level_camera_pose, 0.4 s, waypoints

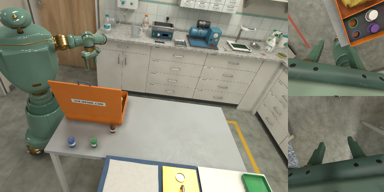R -938 686 818, 1 100 -1, 98 -1 18, 59. L -322 700 1207, 7 100 -5, -63 0 -78, 61. Base. Camera 941, 7 62 79, 99 -11 0
R266671454501600499598499518059 L419675552507600495437500422061 B500500500

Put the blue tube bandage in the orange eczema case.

L420675552507600495437500422061 B571399642
